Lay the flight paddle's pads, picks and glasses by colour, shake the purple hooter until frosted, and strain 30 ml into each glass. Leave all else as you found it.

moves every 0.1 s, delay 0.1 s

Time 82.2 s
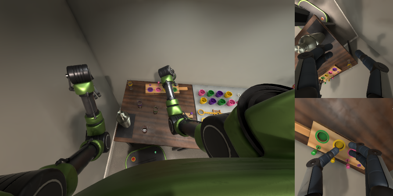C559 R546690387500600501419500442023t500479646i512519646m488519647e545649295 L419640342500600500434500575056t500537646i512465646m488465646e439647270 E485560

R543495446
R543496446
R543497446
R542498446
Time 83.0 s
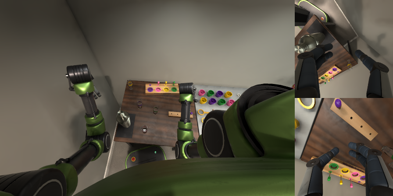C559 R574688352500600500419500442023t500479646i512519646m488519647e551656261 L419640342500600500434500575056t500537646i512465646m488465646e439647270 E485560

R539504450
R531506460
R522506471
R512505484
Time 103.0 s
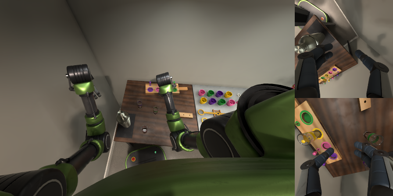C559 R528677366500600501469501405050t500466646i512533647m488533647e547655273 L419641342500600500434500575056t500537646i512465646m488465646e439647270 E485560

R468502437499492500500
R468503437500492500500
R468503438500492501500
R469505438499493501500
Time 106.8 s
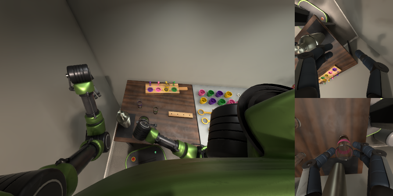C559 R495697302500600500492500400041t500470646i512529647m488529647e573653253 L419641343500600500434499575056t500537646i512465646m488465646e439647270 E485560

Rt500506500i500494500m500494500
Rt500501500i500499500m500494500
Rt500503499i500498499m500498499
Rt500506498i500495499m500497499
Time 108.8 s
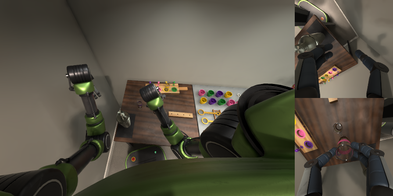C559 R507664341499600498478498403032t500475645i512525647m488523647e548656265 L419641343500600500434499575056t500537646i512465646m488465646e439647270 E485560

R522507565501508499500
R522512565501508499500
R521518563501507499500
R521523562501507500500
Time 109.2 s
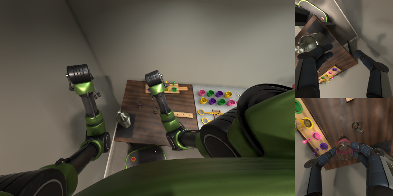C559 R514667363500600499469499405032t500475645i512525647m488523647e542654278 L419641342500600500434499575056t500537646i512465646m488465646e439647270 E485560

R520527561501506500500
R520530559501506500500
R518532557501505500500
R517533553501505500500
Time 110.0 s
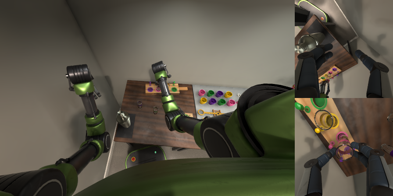C560 R526684397500600498459498409032t500475645i512525647m488523647e540647299 L419641342500600500434499575056t500537646i512465646m488465646e439647269 E485560

hold
hold
R499499498501500500500
hold
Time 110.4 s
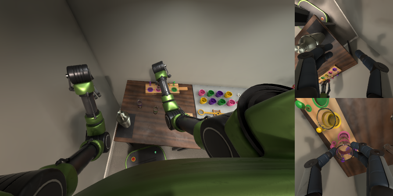C559 R526685399500600499459499409032t500475645i512525647m488523647e541646301 L419640342500600500434499575056t500537646i512465646m488465646e439647270 E485560

R500499499
R500502499
R501508499
R501513499
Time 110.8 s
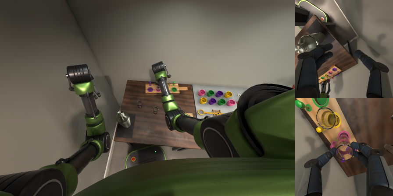C560 R526686398500600500459500409032t500475645i512525647m488523647e541646300 L419641342500600500434499575056t500537646i512465646m488465646e439647269 E485560

R501515499
R500515499
R500513499
R500510499
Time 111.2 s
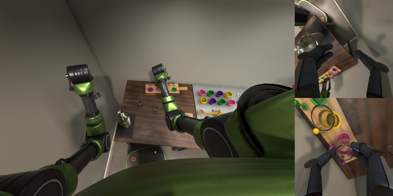C560 R526691399500600500459500409032t500475645i512525647m488523647e541647299 L419640342500600500434499575056t500537646i512465646m488465646e439647270 E485560

R500505499
hold
R500500499
hold
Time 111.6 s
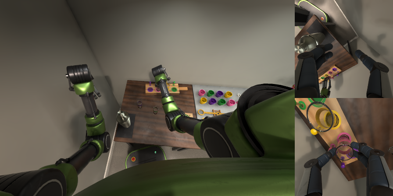C560 R526693399500600500459500409032t500475645i512525647m488523647e541647299 L419640342500600500434499575056t500537646i512465646m488465646e439647270 E485560

hold
Rt500506498i500493498m500495498
Rt500502500i500498500m500498500
Rt500499500i500501500m500501500
Rt500498500i500502500m500502500
Rt500497500i500504500m500503500
Rt500496500i500505500m500504500
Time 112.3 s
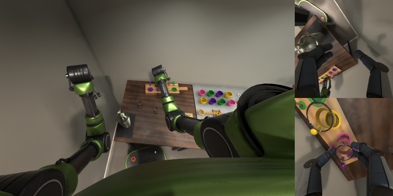C559 R526693399500600500459500409034t500474646i512526647m488524647e541647299 L419641342500600500434499575056t500537646i512465646m488465646e439647270 E485560

Rt500495500m500505500
hold
Rt500498500m500503500
hold
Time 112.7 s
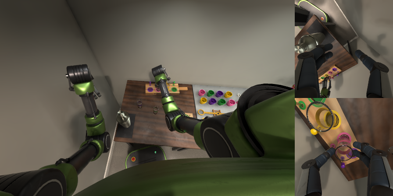C559 R526693399500600500459500409044t500469646i512531647m488529647e541647299 L419641342500600500434499575056t500537646i512465646m488465646e439647270 E485560

R500498499
R500492499
R500483498t500497500i500502500m500503500
R497470496
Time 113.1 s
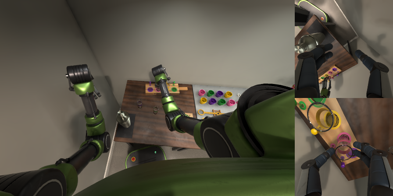C559 R526693399500600500459500409046t500468646i512531647m488531647e541647299 L419641342500600500434499575056t500537646i512465646m488465646e439647270 E485560

R492462491
R480462479t500499500
R468469466
R459480456
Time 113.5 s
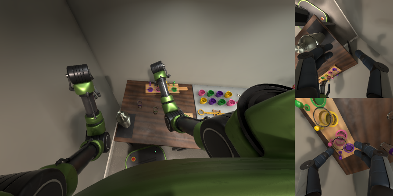C560 R522681395500600500459500409050t500465645i512533647m488533647e540647299 L419641342500600500434499575056t500537646i512465646m488465646e439647269 E485560

R454488451500501500500
R453496450
R453501449
R453505450
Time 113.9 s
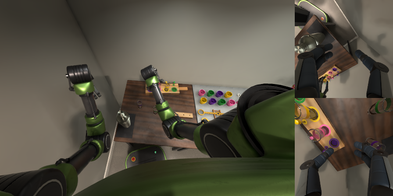C559 R507677379500600501458501409050t500465645i512533647m488533647e537650291 L419640342500600500434499575056t500537646i512465646m488465646e439647270 E485560

R453509450
R454512451
R457514454
R466514464500500500500
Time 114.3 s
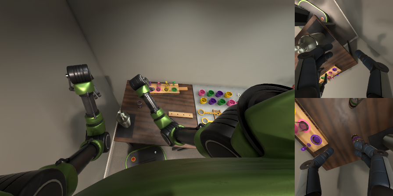C559 R492680363500600501458500409050t500465645i512533647m488533647e535652283 L419641342500600500434499575056t500537646i512465646m488465646e439647270 E485560

R477513474
R487508486
R495504493
hold
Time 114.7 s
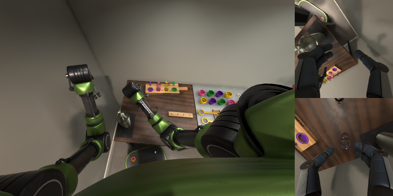C559 R484684355500600501458501409050t500465645i512533647m488533647e534652279 L419641342500600500434500575056t500537646i512465646m488465646e439647270 E485560

hold
hold
R501505499
R501511498
R501517498
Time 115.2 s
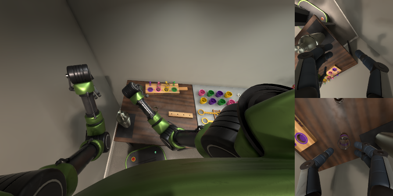C559 R484685355500600501458500409050t500465645i512533647m488533647e534653278 L419641342500600500434499575056t500537646i512465646m488465646e439647270 E485560

R501521498
R501522499
R501522499500499500500
R500519499
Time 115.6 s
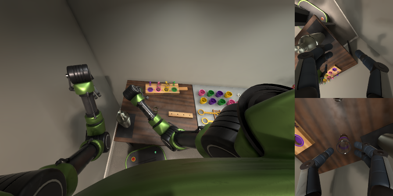C559 R484691354500600500458500409050t500465645i512533647m488533647e536653277 L419641342500600500434499575056t500537646i512465646m488465646e439647270 E485560

R500515499
R501510499
hold
hold
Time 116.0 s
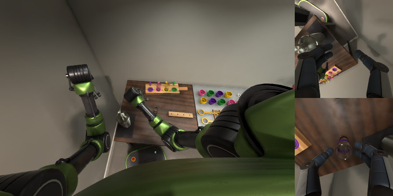C559 R484697354500600500459500409050t500465645i512533647m488533647e536653277 L419641342500600500434499575056t500537646i512465646m488465646e439647270 E485560

Rt500504500i500495500m500496500
Rt500505500i500494500m500495500
Rt500505500m500495500
R500499499t500505500i500494500m500495500
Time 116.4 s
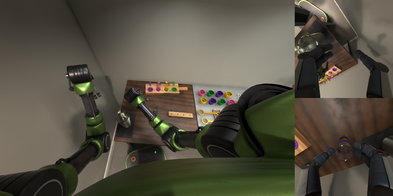C559 R484697354500600500459500409045t500468646i512530647m488531647e536653276 L419641342500600500434499575056t500537646i512465646m488465646e439647270 E485560

Rt500505500i500494500m500495500
Rt500505500i500494500m500495500
Rt500501500i500497500m500495500
Ri500499499m500495500
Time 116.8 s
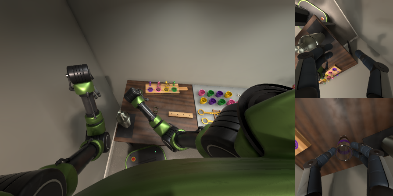C559 R484697354500600500459500409035t500473646i512525647m488525647e536653276 L419641342500600500434499575056t500537646i512465646m488465646e439647270 E485560

Rt500502500i500497499m500499500
Rt500506498i500495498m500498499
Rt500510497i500493498m500496498
Rt500511497i500491498m500494498
R501498499m500493498
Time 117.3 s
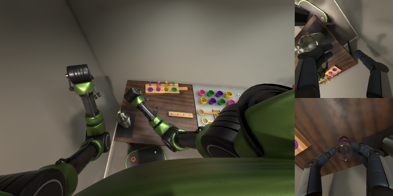C559 R484697354500600500459500409033t500474645i512524647m488524647e536653276 L419641342500600500434499575056t500537646i512465646m488465646e439647270 E485560

R501493500t500509498
R502488502
R506481510
R512477521
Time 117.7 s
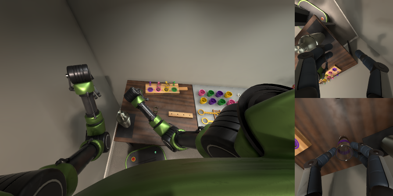C559 R484696355500600500459500409032t500474645i512524647m488524646e536653277 L419641342500600500434499575056t500537646i512465646m488465646e439647270 E485560

R519476534
R524477544
R528480550
R529483553
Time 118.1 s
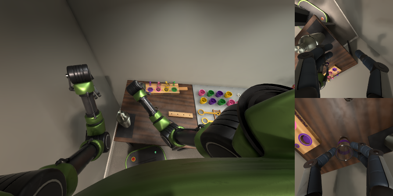C559 R489689364500600500459500409032t500474645i512524647m488524646e535652282 L419641342500600500434499575056t500537646i512465646m488465646e439647270 E485560

R530486554
R530488554
R530492553
R528496550
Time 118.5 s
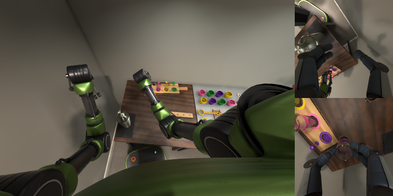C559 R499684382500600500459500409032t500474645i512524647m488523646e533648293 L419641342500600500434499575056t500537646i512465646m488465646e439647270 E485560

R522501539
R515504526
R508504513
R504501505
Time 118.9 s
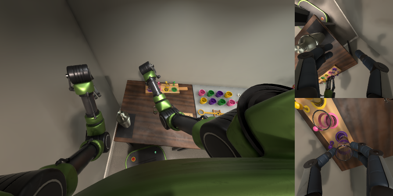C560 R506684396500600500459500409032t500474645i512524647m488523646e533644302 L419641342500600500434499575056t500537646i512465646m488465646e439647269 E485560

hold
hold
R500499499
hold
